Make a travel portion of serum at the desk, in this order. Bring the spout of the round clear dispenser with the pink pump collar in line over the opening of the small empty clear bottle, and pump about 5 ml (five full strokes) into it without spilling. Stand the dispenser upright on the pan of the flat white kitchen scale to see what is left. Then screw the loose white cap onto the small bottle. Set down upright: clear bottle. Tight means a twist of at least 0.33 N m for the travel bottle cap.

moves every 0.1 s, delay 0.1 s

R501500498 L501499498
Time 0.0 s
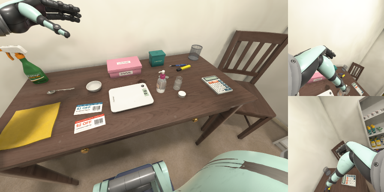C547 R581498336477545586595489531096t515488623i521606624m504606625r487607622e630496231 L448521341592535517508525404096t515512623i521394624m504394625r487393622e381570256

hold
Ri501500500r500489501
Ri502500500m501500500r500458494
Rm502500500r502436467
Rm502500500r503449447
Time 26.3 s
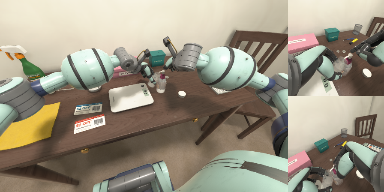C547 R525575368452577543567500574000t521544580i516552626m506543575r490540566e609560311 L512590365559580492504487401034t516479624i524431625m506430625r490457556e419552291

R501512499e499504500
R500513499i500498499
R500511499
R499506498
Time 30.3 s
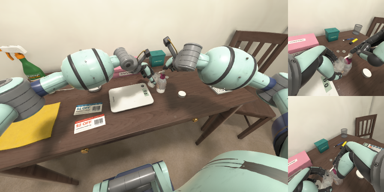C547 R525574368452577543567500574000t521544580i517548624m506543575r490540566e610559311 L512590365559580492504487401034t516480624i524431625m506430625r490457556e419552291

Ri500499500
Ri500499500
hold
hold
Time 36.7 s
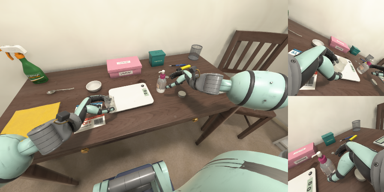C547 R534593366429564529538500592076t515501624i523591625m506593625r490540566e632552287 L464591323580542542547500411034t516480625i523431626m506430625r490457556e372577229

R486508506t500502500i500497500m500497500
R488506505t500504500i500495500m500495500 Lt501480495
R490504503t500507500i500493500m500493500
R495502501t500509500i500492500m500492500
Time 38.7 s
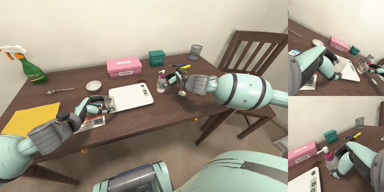C547 R527597369429565529538500592043t514516624i524575626m507573625r490541558e626560294 L464591323580542542546500411034t515480624i523431626m506430625r490457556e372577229

R495478497501499500500t503522496i498489498m499490497r500501499
R487472495500498500500
R474471493500496500500
R463475491500495500500
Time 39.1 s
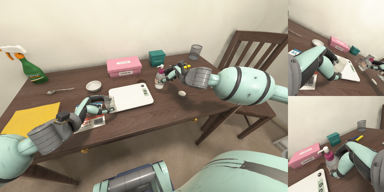C547 R522587368429564528536500593043t514516624i523575626m506573625r490542556e625559296 L464591323580542542546500411034t515480624i523431626m506430625r490457556e372577229

R455483488500495500500
R449489486501495500500e458519535
R447495486501495500500e454519533
R449501487500495501500e454520527
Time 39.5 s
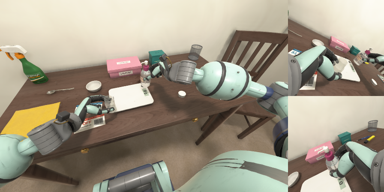C547 R501581363427564522529500596043t515516624i523575626m506573625r490542556e612565308 L464591323580542542547500411034t515480624i523431626m506430625r490457556e372577229

R453510488500495501500e456520521
R461516490500496500500e463519514
R473519492500497500500e474517506
R486519495e485514501
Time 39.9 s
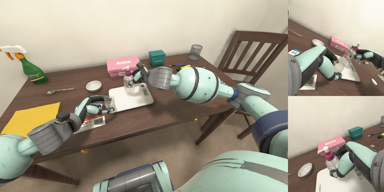C547 R482586358425564517522500597043t515516624i523575626m506573625r490542556e594573316 L464591323580542542546500411034t515480624i523431626m506430625r490457556e372577229

R495516497e493510499
R499510498
R500504499
R500502498t502515498i499492499m500494499
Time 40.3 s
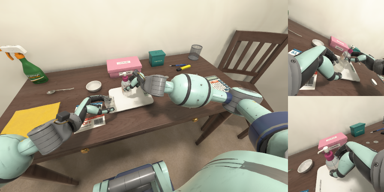C547 R479593357425564517522500598043t515516624i523575626m506573625r490542556e591577316 L464591323580542542546500411034t515480624i523431626m506430625r490457556e372577229

Rt500504500i500498500m500499500 Lt502480496i499510497
Rt499500500i500501500m500501500
Rt499499500
Ri500501500m500501500
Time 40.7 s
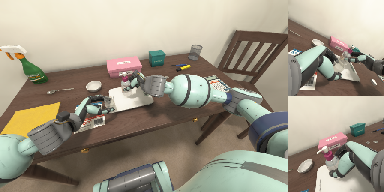C547 R479593357425564517522500598046t515515625i524577626m506574625r490542556e591577315 L464591323580542542546500411034t515480625i524431625m506430625r490457556e372577229

Rt500499500m500501500
R501500499t500496500i500504500m500504500
Rt500493500i500507500m500509500r500499504
Rt500491500i500509500m500511500r500498506
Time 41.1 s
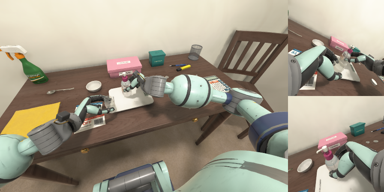C547 R479593357425564517522500598051t515512625i524579626m506577625r490542556e591578315 L464591323580542542546500411034t515480625i524431625m506430625r490457556e372577229

Rt500492500i500509500m500511500r500498506
Rr500499505
Rr500500504
hold
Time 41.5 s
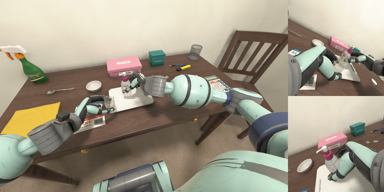C547 R479593357425564517522500598071t515504625i524589626m506589625r490540564e591578315 L464591323580542542546500411034t515480625i524431625m506430625r490457556e372577229

hold
Rt500501500r500500501
hold
Lt503480495m500509497
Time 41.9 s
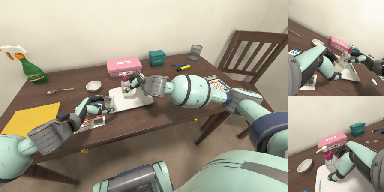C547 R479593357425564517522500598071t515503625i524589626m506590625r490540566e591577315 L464591323580542542546500411034t515480625i524431625m506430625r490457556e372577229

hold
hold
R505495498
R511491496500499500500t500497500i500503500m500503500
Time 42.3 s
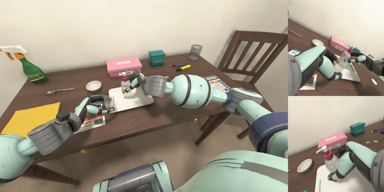C547 R480593357425564517522500598071t515504625i524589626m506590625r490540566e591577315 L464591323580542542546500411034t516480624i524431625m506430625r490457556e372577229

R519486495501498498500
R526482495502496496500t500501500i500500499m500498500
R530482496502490492500t500503500
R532484499504485487500i500497500
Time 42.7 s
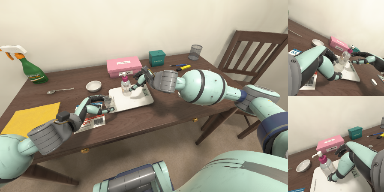C547 R489587355427567514516498599073t515503625i524591625m506590625r490540566e599572314 L464591323580542542546500411034t516480624i524431625m506430625r490457556e372577229

R536489502505482484500t500505500m500497500e531465489
R541494502505480483500t500500499m501500500e531466484
R547500503505480482500t500501500i500498500m500499500e529472480
R551507503505480482500t500499500i500499500m500501500e525478478
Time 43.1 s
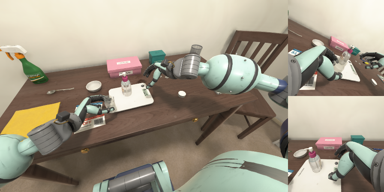C547 R507584357444583502487489599067t515506624i524589626m506588625r490540566e615557307 L464591323580542542546500411034t516480624i524431625m506430625r490457556e372577229

R554510503505479482500
R554511503506479482500
R551513502506479482500
R546514502505479481500
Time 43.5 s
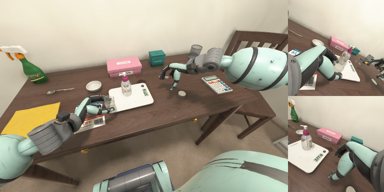C547 R531589359469595496454489588068t515505624i524588626m506588625r490540566e628547295 L464591323580542542546500411034t516480624i524431625m506430625r490457556e372577229

R537516501505480482500
R528518500505482484500
R524518500504487488500
R521516500502492493500 Lt501480496
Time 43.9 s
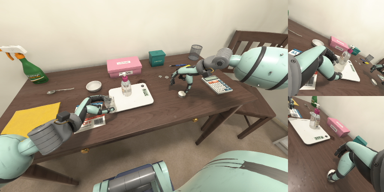C547 R548597360495600499430498571068t515505624i524588626m506588625r490540566e631545289 L464591323580542542546500411034t516480624i524431625m506430625r490457556e372577229

R516512499501496496500
R511508499
R505504499
hold
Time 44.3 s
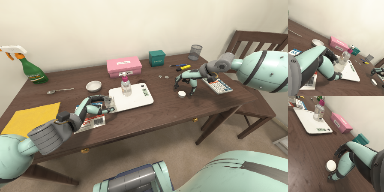C547 R554602360500600500426500567068t515505624i524588626m506588625r490540566e633545287 L464591323580542542546500411034t516480625i524431625m506430625r490457556e372577229

hold
hold
hold
hold
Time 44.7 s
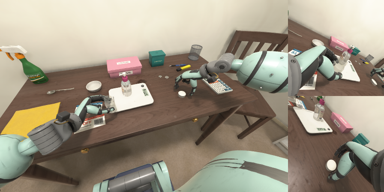C547 R554602360500600500426500567068t515505624i524588626m506588625r490540566e633545287 L464591323580542542546500411034t516480625i524431625m506430625r490457556e372577229

R499499499
hold
hold
hold
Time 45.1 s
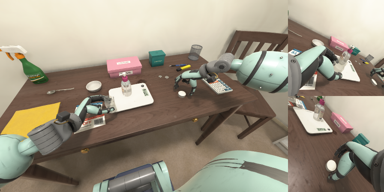C547 R554602360500600500426500567068t515505624i524588626m506588625r490540566e633545287 L464591323580542542546500411034t516480625i524431625m506430625r490457556e372577229

R500501499t500502500i500498500m500498500
R499503499t500505500m500497500r500500499
R497506498t500501500i500500499m500499500r501500500
R497509498t500502500i500498500m500497500r501500500
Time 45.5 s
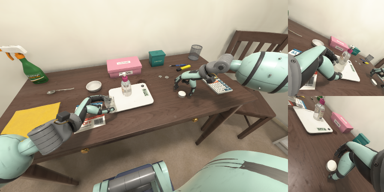C547 R553603360500600500426500567063t515508624i524586626m506586625r490540566e632545287 L464591323580542542546500411034t516480625i524431625m506430625r490457556e372577229

R498511499i500499500m500499500r500500501
R500511499t500507500i500497500m500497500r499500499
R501507499t500501500i500499500m500499500r499500500 Lt500480495
Rt500503500i500496500m500496500
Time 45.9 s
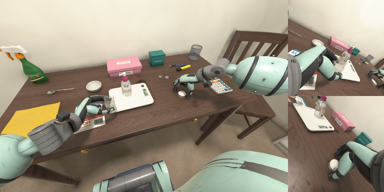C547 R553608360500600500426500567058t515511625i524584625m506584625r490540566e632547288 L464591323580542542546500411034t516480625i524431625m506430625r490457556e372577229

R500500499t500504500i500493500m500493500
Rt500508500i500490500m500490500
Rt500511500i500489500m500489500
Rt500511500i500489500m500489500
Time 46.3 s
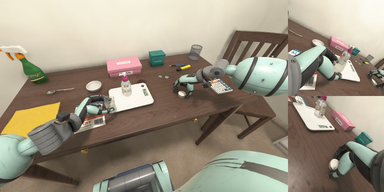C547 R553609360500600500426500567044t515517625i524576625m506576625r490540566e632547288 L464591323580542542546500411034t515480624i524431625m506430625r490457556e372577229

Rt500510500i500489500m500489500
Rt500502499i500499500m500498499
Rt501512497i499498499m500496498r500500498
Rt501521494i499495498m500493496r500500497
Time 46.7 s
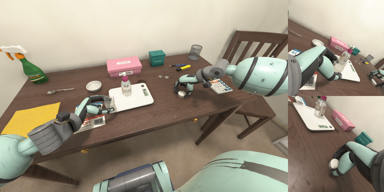C547 R553609360500600500426500567035t515520625i524569626m506571626r490540566e632547288 L464591323580542542546500411034t515480624i524431625m506430625r490457556e372577229

Rt501521494i499492497m500490496
Rt501521495i499488497m500487496r500500497
Rr500500497 Lt502480496i499509498m500510497
R501494498 L501499499
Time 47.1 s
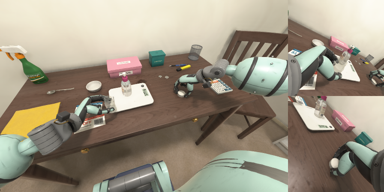C547 R553609360500600500426500567033t515523624i524569625m506571625r490540562e632547288 L464591323580542542546500411034t515480624i524431625m506430625r490457556e372577229

R501488499500499500500i498490498r500501497 L504499500
R501481501500495500500 L512499500
R502474503500490500500 L522500502500501500500
R504470506500483500500t501522494r500501497 L535500504e521518531
